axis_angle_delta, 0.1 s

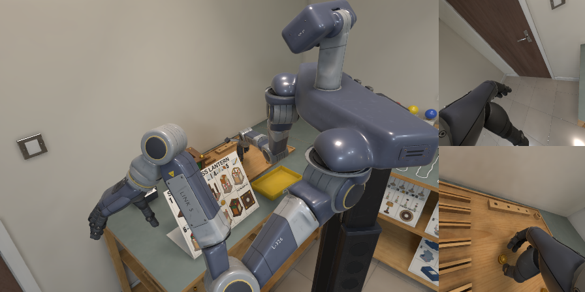R 164 -754 54, 0 0 -100, 3 -100 0, 32, tips 14 23 124, 23 71 126, 6 70 126, -10 40 66, -21 39 60. L 535 210 504, 0 0 -100, -100 0 0, 96, tips 15 12 123, 21 -106 124, 4 -106 125, -13 -107 122, -28 -104 102. Base. Camera 338 689 963, -3 -87 -49, -100 6 -4

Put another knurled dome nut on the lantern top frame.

right position: -0.1 -0.1 -2.1; rotation: -0.90 -0.43 -0.10 0.1; gripper: 2.6; thumb: 0.1 0.4 0.0; index: 0.0 -0.6 0.0; middle: 0.0 -0.5 0.0; ring: 0.0 0.0 -0.1; little: 0.0 0.0 0.0
left position: 0.0 0.0 0.0
base: 0.0 0.0 0.0
